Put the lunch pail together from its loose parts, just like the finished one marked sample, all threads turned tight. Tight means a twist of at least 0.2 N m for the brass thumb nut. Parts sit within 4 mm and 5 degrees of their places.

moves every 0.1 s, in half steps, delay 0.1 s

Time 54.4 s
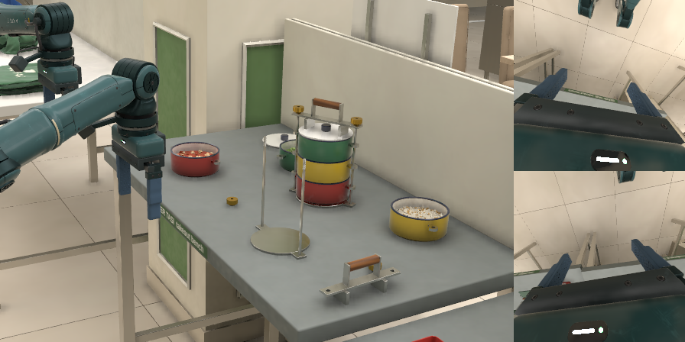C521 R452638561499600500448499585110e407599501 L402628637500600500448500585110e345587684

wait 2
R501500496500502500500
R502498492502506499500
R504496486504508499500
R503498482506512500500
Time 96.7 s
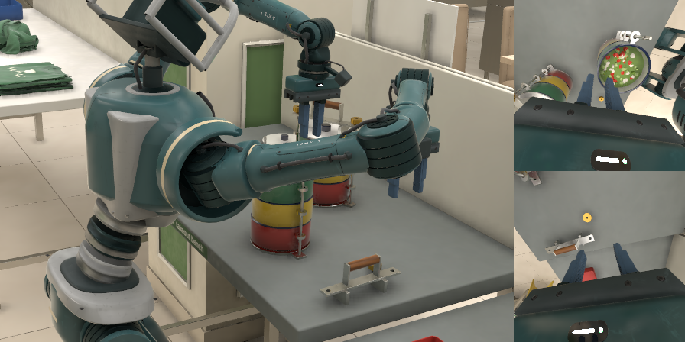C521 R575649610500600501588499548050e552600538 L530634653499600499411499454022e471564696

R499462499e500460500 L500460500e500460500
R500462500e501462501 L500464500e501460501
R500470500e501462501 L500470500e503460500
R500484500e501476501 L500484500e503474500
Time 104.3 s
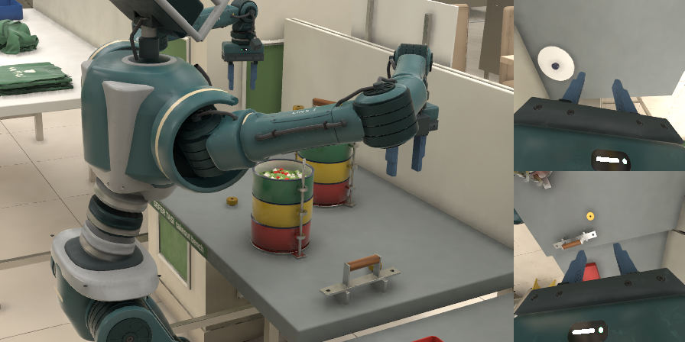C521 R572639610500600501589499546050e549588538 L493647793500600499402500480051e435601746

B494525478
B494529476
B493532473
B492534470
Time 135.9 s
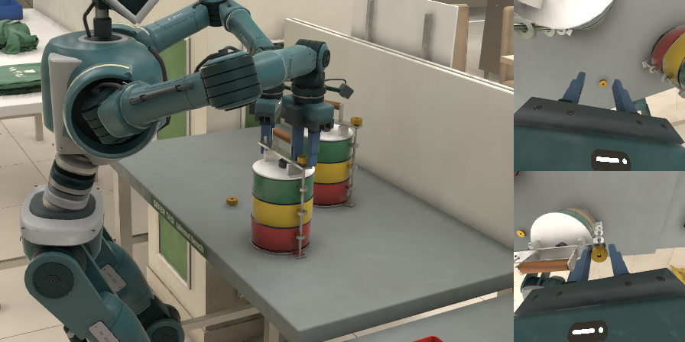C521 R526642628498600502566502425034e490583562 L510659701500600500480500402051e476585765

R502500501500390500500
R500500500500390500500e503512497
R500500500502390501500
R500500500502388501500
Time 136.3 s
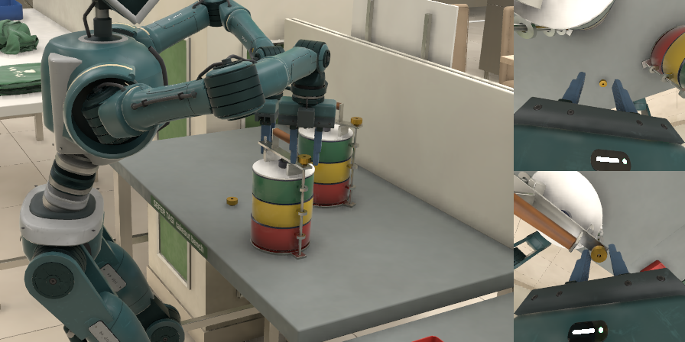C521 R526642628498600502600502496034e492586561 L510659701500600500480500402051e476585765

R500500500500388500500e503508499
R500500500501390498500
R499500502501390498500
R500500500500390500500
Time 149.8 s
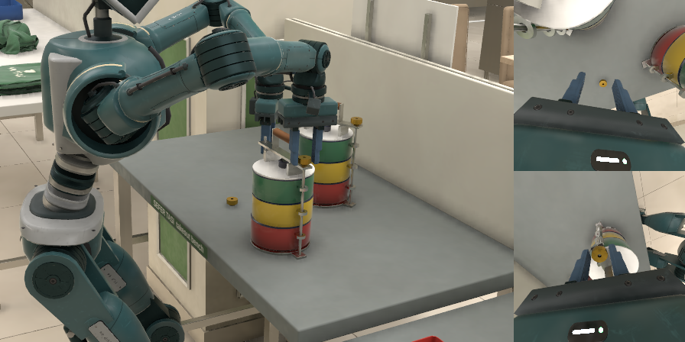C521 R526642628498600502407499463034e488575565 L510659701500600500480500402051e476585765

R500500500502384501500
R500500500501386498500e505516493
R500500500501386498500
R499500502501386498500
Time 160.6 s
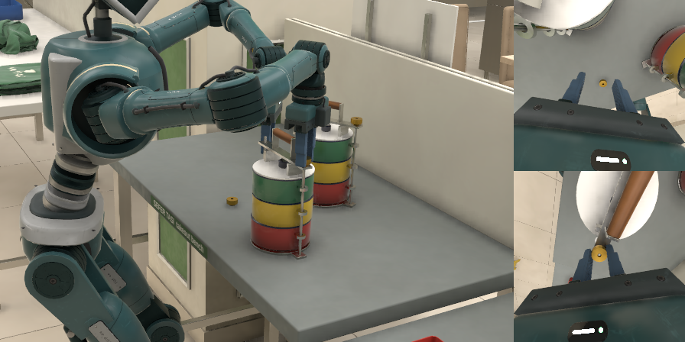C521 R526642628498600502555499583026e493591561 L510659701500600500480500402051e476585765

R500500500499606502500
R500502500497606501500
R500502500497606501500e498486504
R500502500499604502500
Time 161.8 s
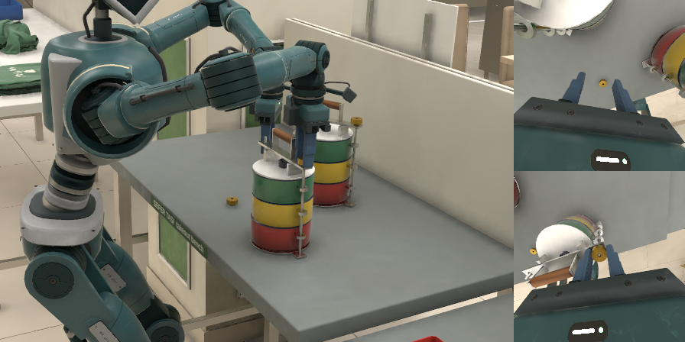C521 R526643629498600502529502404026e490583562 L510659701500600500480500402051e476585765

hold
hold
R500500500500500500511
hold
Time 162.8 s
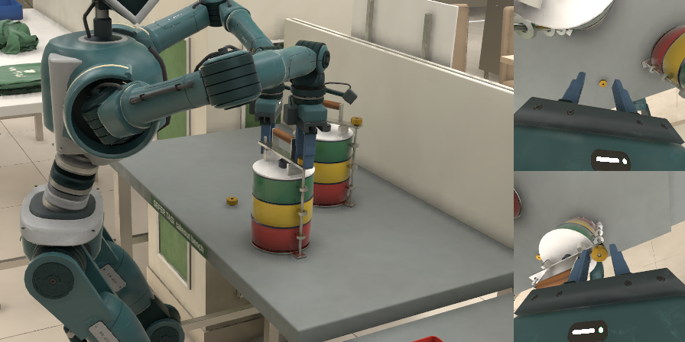C521 R526643629498600502525502403037e490582562 L510659701500600500480500402051e476585765

R505444485 L451560492500472500500e506508496
R512444468500500500513 L444568489500466500500e511514494
R521452442 L440572487499464502500e516522489
R527468422 L444570489499466502500
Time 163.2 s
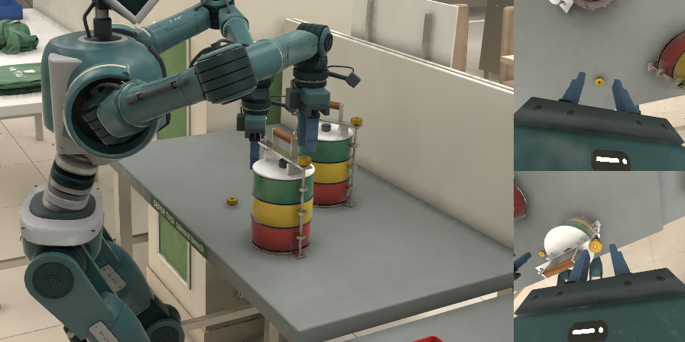C521 R527632625498600502525502403037e488580561 L501671699500600500500500400051e478587764

R530496417 L452560490500470500500
R529520423497500501500 L460548491500476500500
R523536438 L478526495500486500500
R516538459
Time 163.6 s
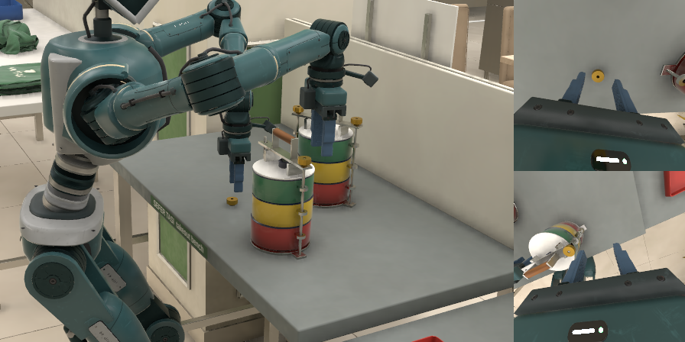C521 R533630609498600502525502403050e483583554 L490683697500600500522500402051e481593762

R509524480 L500500500
hold
R500500500
hold
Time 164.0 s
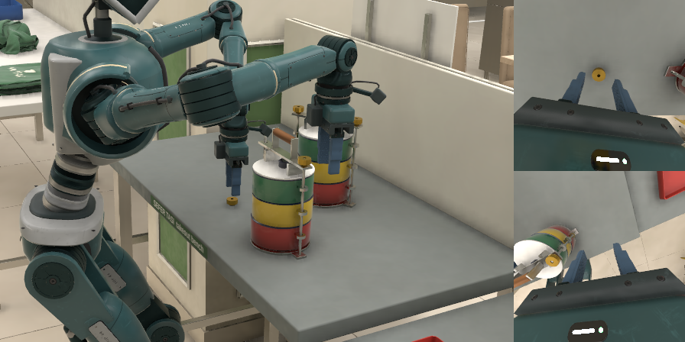C521 R536635603498600501525501403050e482586551 L489685697500600500524500403051e481593761

L500502500
L497518501
L497534501
L497542501
L500538500
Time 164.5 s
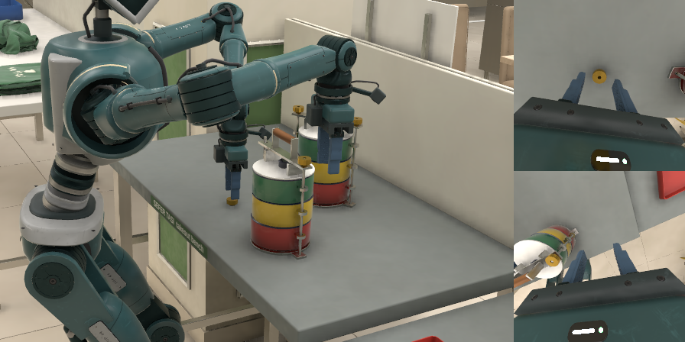C521 R535635603498600501525501403050e482586551 L489688697500600500524500403051e482596761

L500522500
hold
hold
L500500500500500500460
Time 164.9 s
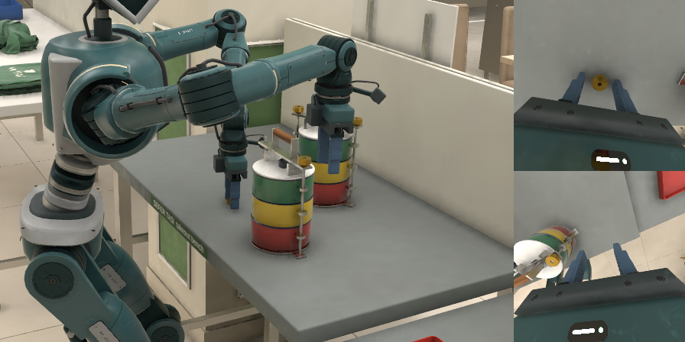C521 R536635603498600501525501403050e482586551 L489693697500600500524500403051e484599760

L500500500500500500460
L500500500500500500460
L500500500500500500461
hold
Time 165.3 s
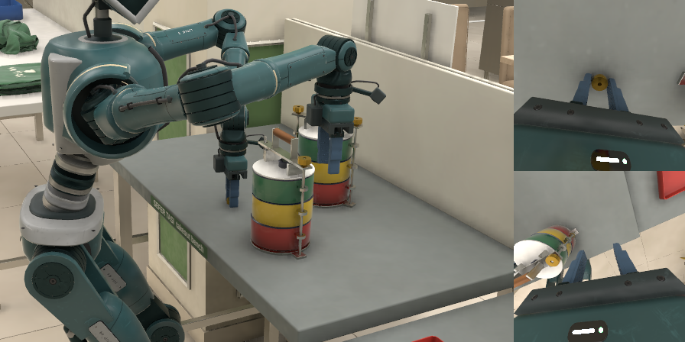C521 R536635603498600501525501403050e482586551 L489693697500600500524500403027e484599760

hold
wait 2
L502474496500496500500
L507446490500490500500e493462497
L511422479500478500500
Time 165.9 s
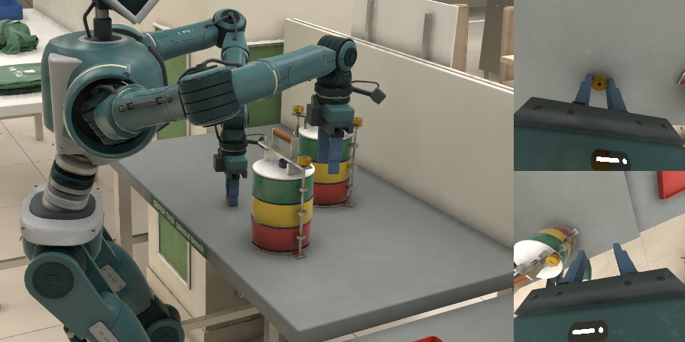C521 R536635603498600501525501403050e482586551 L489692697500600500525500403026e483598760

L515414470502468501500
L519410467500464500500
L520408465500462500500
L518408464499462502500
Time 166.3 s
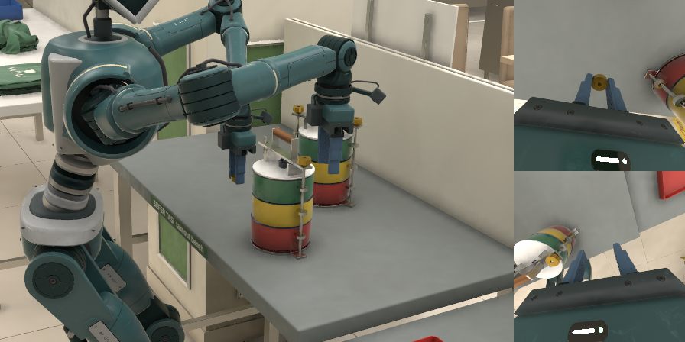C521 R536635603498600501525501403050e482586551 L492674691500600500544500410026e482588758

L518410464499462502500e491450474
L520412465500462500500
L520412465500462500500
L520414465500464500500
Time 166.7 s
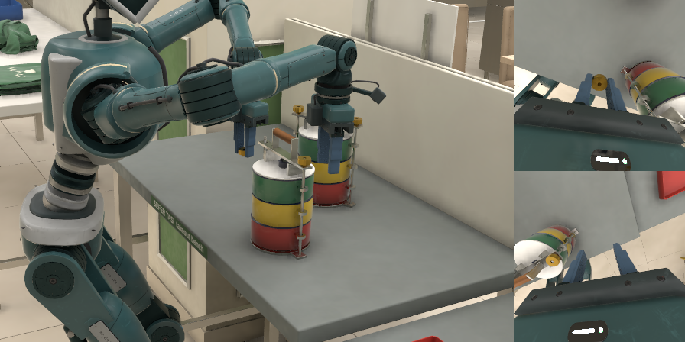C521 R536635603498600501525501403050e482586552 L496655684500600500567500426026e480577753

L520418463500464500500
L522424459500462500500
L523434458500462500500
L526456450500464500500
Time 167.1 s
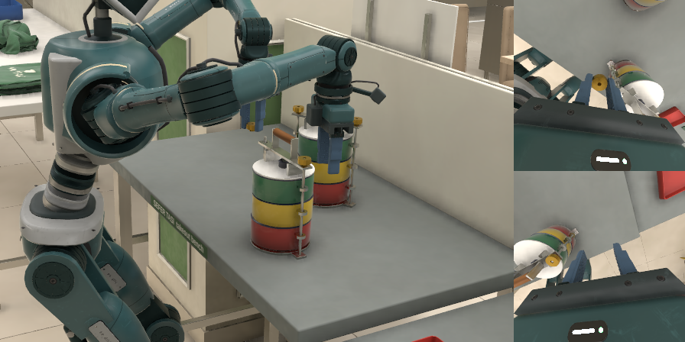C521 R535635603498600501525501403050e482586551 L501637676500600500585500447026e478569746

L528484445500466500500
L524514454500474500500
L518530469500484500500
L508524486
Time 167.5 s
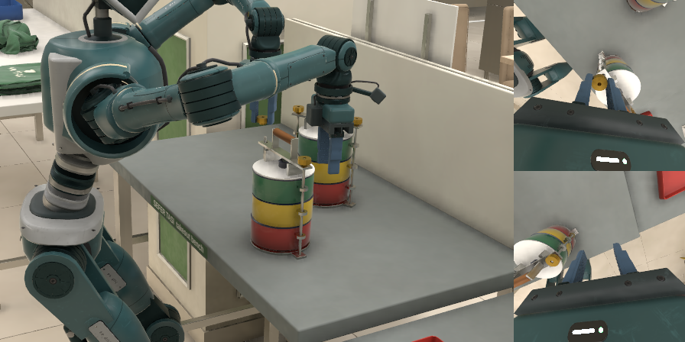C521 R536635603498600501525501403050e482586551 L506633665500600500595500469026e480567734

L502510496498498499500
L500502500
hold
hold
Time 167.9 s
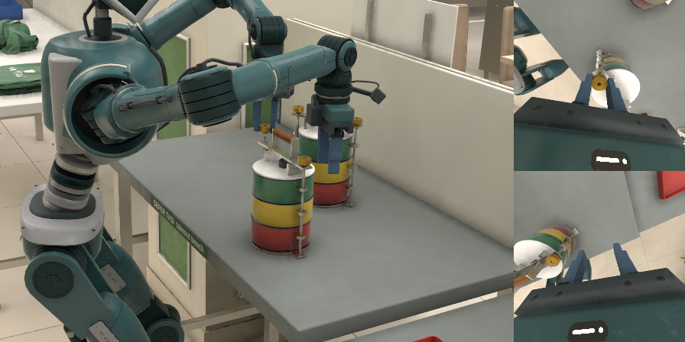C521 R535635603498600501525501403050e482586551 L507636664500600499596500472026e481568733

L500506500
L500514500500498500500
L500516500
L500512500
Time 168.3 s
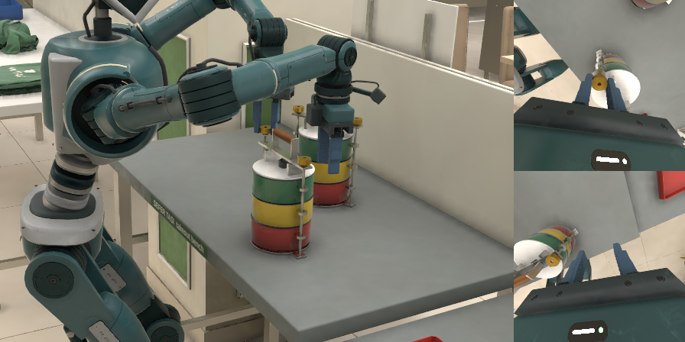C521 R535635603498600501525501403050e482586551 L507637664500600499596500472026e482568733

L500506500
hold
L500500500
hold
L500502500
L500508500
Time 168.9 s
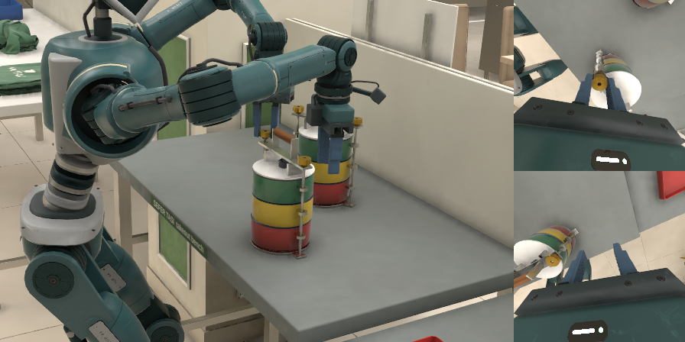C521 R536635603498600501525501403050e482586551 L507639663500600499596500473026e482569732

L500516500499506497500
L500512500499544497500
L500506500500584500500
L499506502500604500500
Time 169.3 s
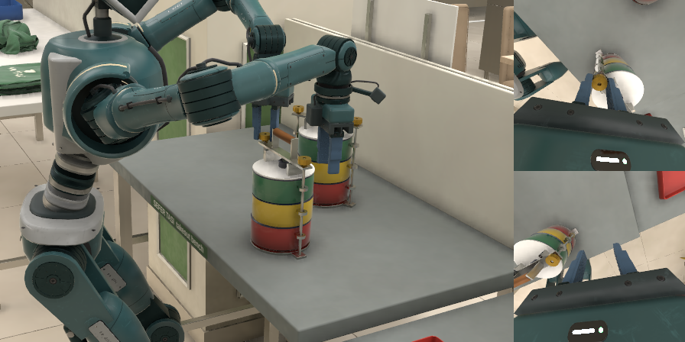C521 R535635603498600501525501403050e482586551 L507640663501600499592499461026e483570733

L499506502501606498500
L501506503501608498500
L501506503501608498500
L501506503500608500500
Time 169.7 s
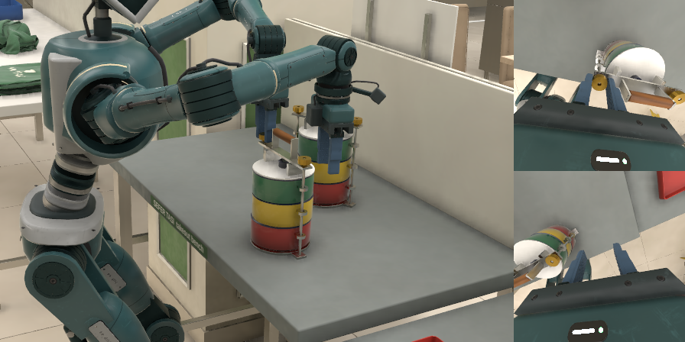C521 R535635603498600501525501403050e482586551 L507640663500600499540499408026e486577735

L501506503498608499500e508524506
L501506503498608499500
L502506501501608498500
L502506501501608498500
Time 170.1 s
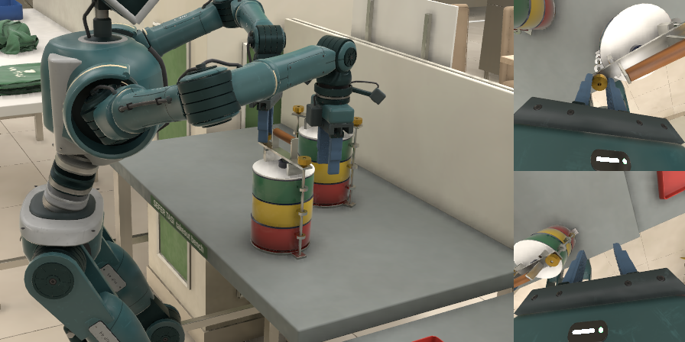C521 R535635603498600501525501403050e482587551 L507640664500600499464499407026e488582736

L502506501498608499500
L502506501500608500500
L502506501501608498500
L502506501499610497500
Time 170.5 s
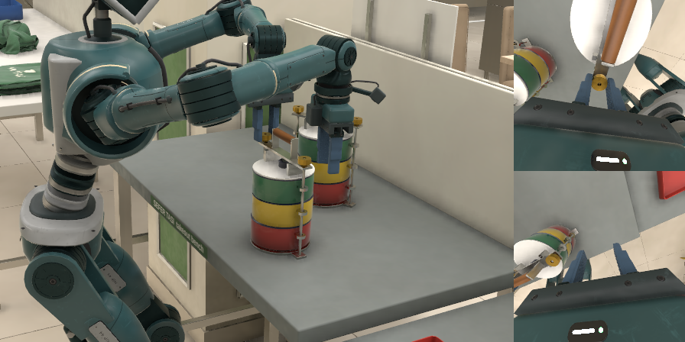C521 R535635603498600501525501403050e482586552 L507641664500600499409500459026e490587737

L502506501499610497500
L502506501501608498500
L502506501501608498500e504514500
L502506501501608498500
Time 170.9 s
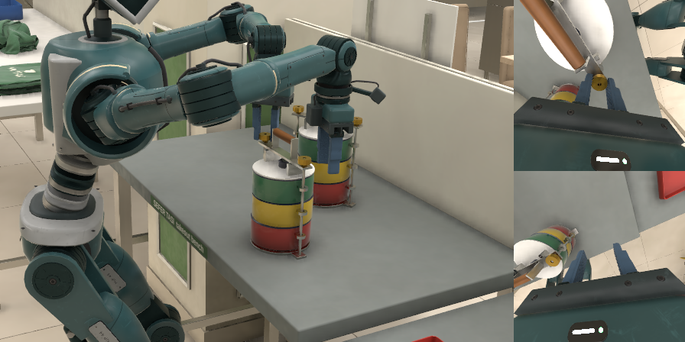C521 R535635603498600501525501403050e482586552 L507641664500600499407501535026e491591737

L502506501501608498500
L502506501499608497500
L502506501498608499500
L500506500500608500500
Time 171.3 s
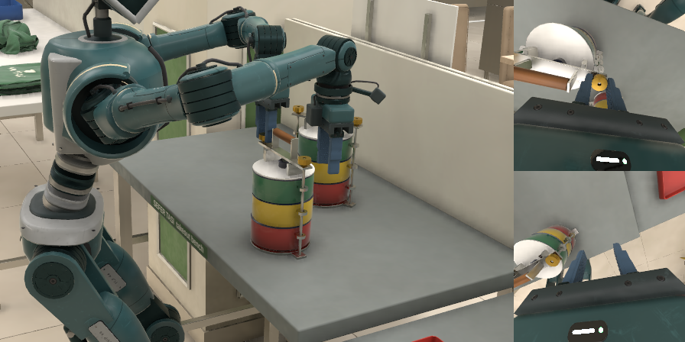C521 R535635603498600501525501403050e482586551 L507641664500600499459501591026e492594737

L500506500501608498500
L500506500499608497500
L500506500499610497500
L500506500500610500500
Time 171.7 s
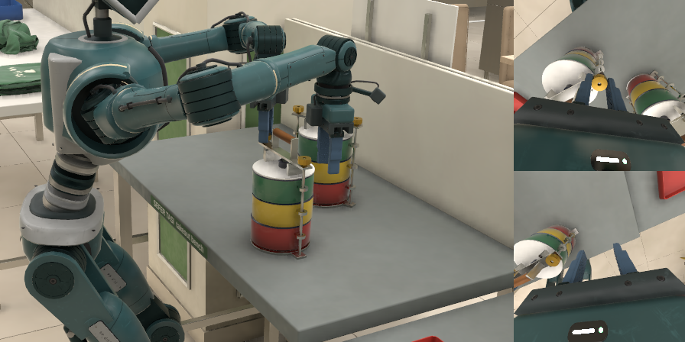C521 R535635603498600501525501403050e482586551 L507641663501600499534501594026e493598736

L500506500500602500500
L500506500500564500500
L500506500500526500500
hold
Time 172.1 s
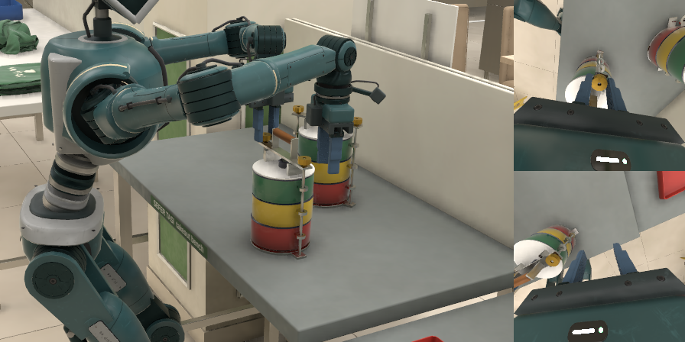C521 R535635603498600501525501403050e482586551 L507641663500600499585500553026e493600736

hold
L500506500500500500510
L500506500500500500508
hold
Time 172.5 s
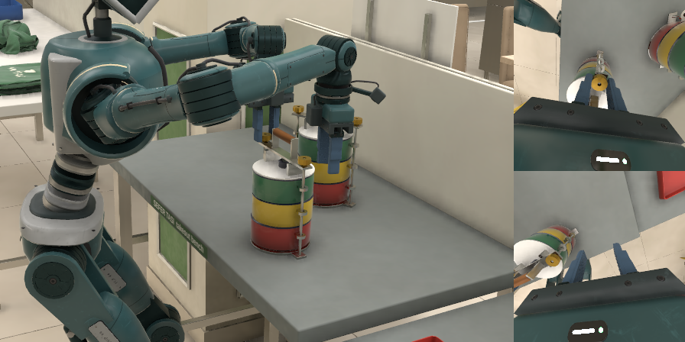C521 R535635603498600501525501403050e482586551 L507641663500600499586500551031e493601736

hold
L500500500500492500500
L502500501500456500500
L502500501502414501500e497482503
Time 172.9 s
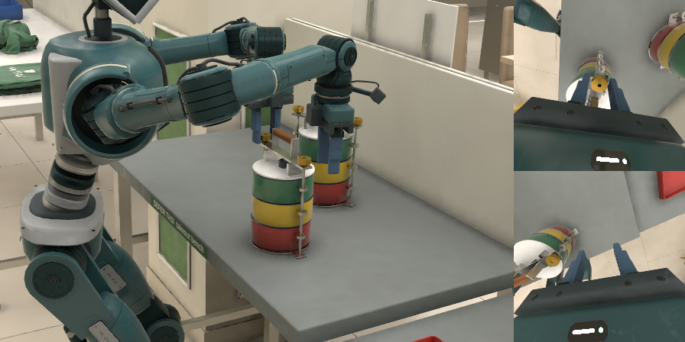C521 R535635603498600501525501403050e482586551 L507642663500600499585500553034e493601736

L500498500501394503500
L498498499499390502500
L500500500500390500500
L499500502500390500500
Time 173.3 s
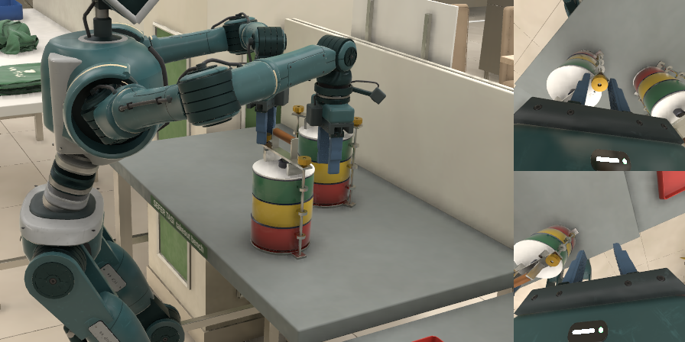C521 R536635603498600501525501403050e482586551 L507641663500600499532501595034e493598736

L500500500499390502500
L500500500499390502500
L502500501499390502500
L500500500499390502500e495480502
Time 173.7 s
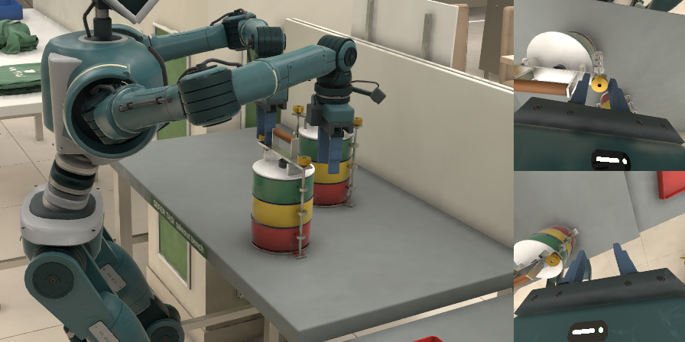C521 R536635603498600501525501403050e482586551 L507641663500600499454501589034e492595737

L500500500500390500500
L500500500500390500500
L500498500499390502500
L500500500499390502500
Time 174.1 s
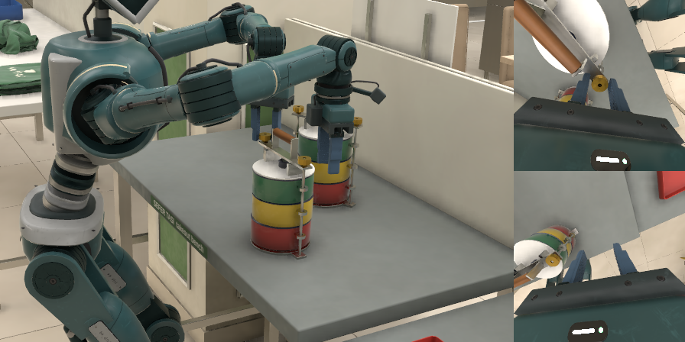C521 R535635603498600501525501403050e482586551 L507641663501600499404501528034e491591737

L500500500499390502500e492474499
L500500500499390502500
L500498500500390500500
L500500500501390503500
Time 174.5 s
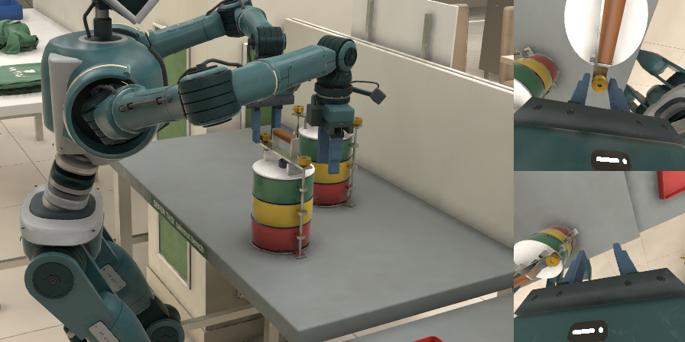C521 R535635603498600501525501403050e482586551 L507641663500600499413500450034e490586737

L500500500499390502500
L500500500500390500500
L500498500500390500500
L500500500501390503500
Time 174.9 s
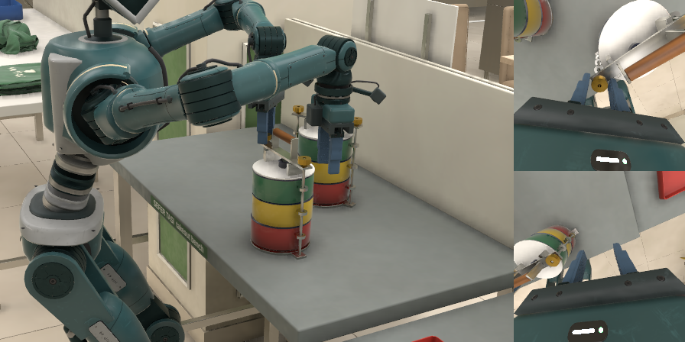C521 R536635603498600501525501403050e482586551 L507641664501600499476499403034e488582736

L500500500499390502500e488470493
L500500500499390502500
L500500500499390502500
L500500500499390502500
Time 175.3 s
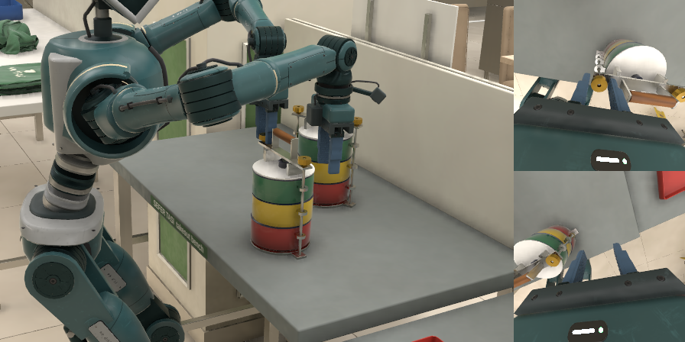C521 R536635603498600501525501403050e482586552 L507641664500600499553499415034e486576735

L500500500500390500500
L500500500502398501500
L500500500501436503500
L500500500500476500500
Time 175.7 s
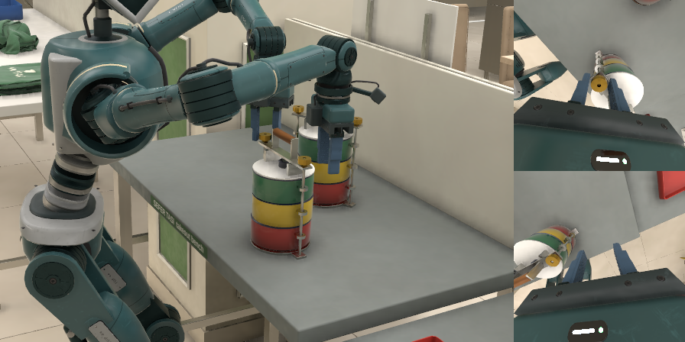C521 R535635603498600501525501403050e482586551 L507641664501600499597499478034e483570733

hold
L500498500500500500466
hold
hold
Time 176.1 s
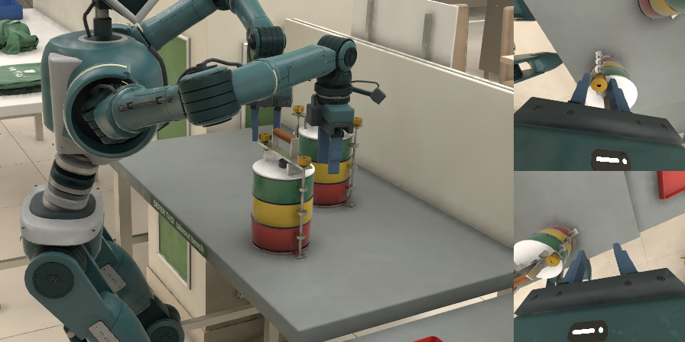C521 R535635603498600501525501403050e482586551 L507641664501600499599499488032e482569732

hold
hold
hold
L500502500500544500500
L500502500500590500500
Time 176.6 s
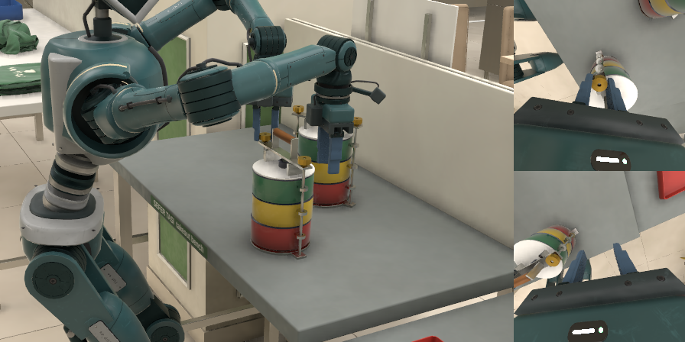C521 R535635603498600501525501403050e482586551 L507641664500600499599500485026e482569732

L500502500500610500500
L500502500499610497500
L500502500499610497500e511524509
L500502500499610497500
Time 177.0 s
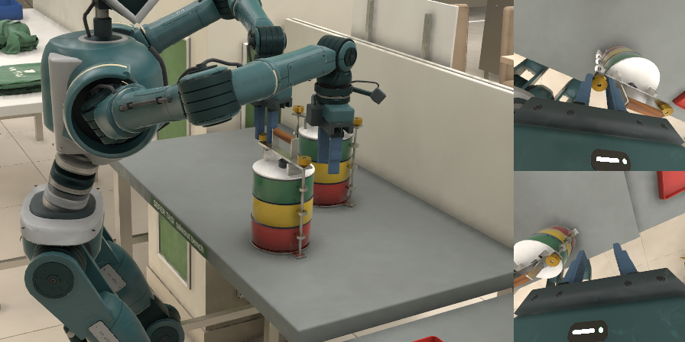C521 R536635603498600501525501403050e482586551 L507641664500600499560499420026e485575734

L500502500499610497500
L500502500500610500500
L500502500500610500500
L500502500498610499500
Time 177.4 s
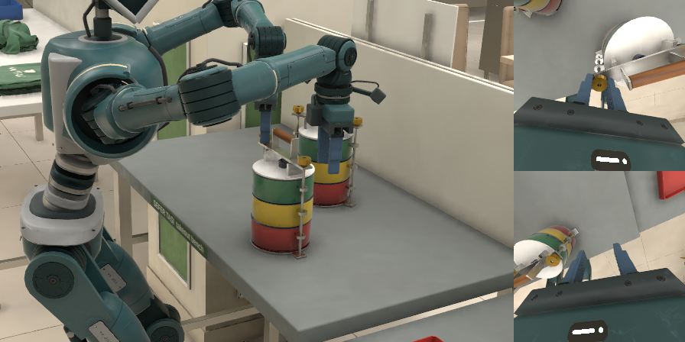C521 R535635603498600501525501403050e482586551 L507641664500600500484500401026e488580736

L500502500499610497500
L500502500499610497500
L500502500500610500500
L500502500501610498500
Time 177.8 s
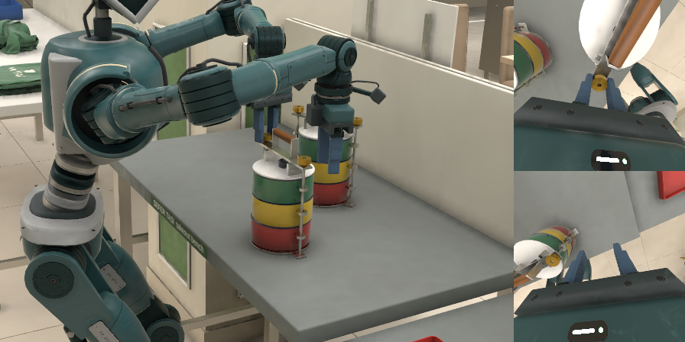C521 R536635603498600501525501403050e482586551 L507641663500600499418500443026e490586737

L500502500501610498500
L500502500501610498500e504514500
L500502500501610498500
L500502500499610497500
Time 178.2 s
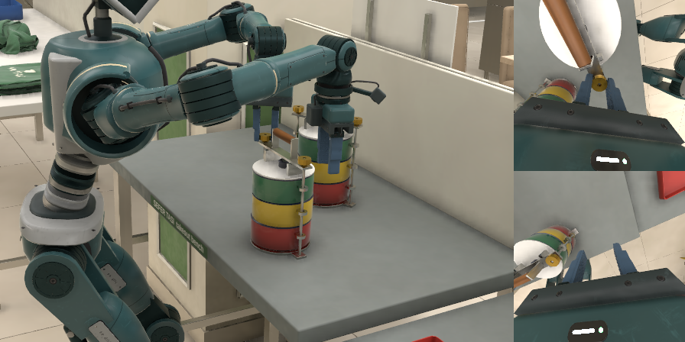C521 R536635603498600501525501403050e482586551 L507641663500600499402500520026e491590737

L502502501499610497500
L500502500498610499500
L500502500499610497500
L500502500499612497500
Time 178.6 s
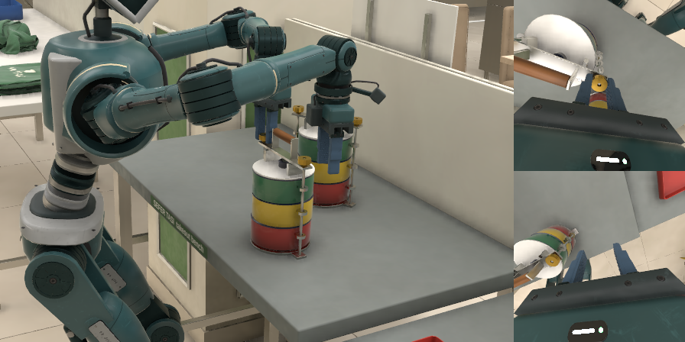C521 R535635603498600501525501403050e482586551 L507641663500600499446500584026e492594737

L500502500498612499500
L500502500500610500500
L500502500498610499500
L500502500498610499500
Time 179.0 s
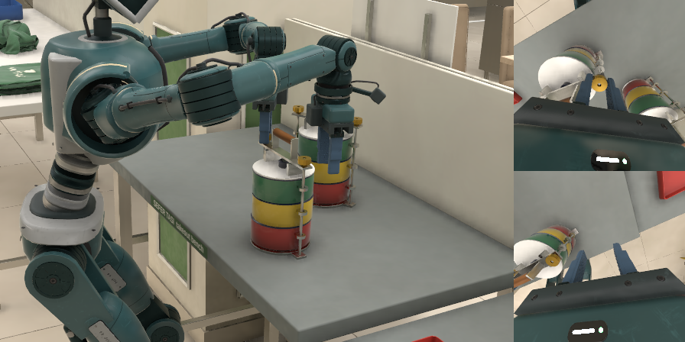C521 R535635603498600501525501403050e482586551 L507641664500600499524501597026e493598736

L500502500499610497500
L500502500501602498500
L500502500500566500500
L500502500500526500500
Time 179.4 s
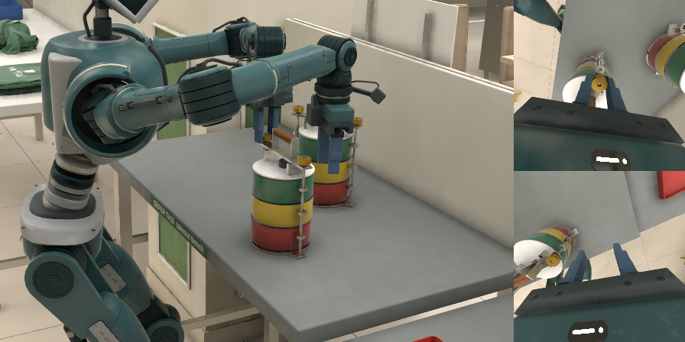C521 R536635603498600501525501403050e482586551 L507641663500600499583500555026e493601736

hold
hold
L500502500500500500510
L500502500500500500509
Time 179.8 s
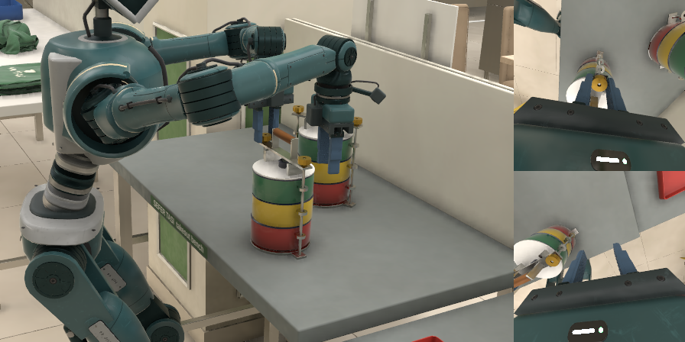C521 R535635603498600501525501403050e482586551 L507641664500600499586500551026e494601736

hold
hold
L500500500500492500500
L500500500500454500500e498488499
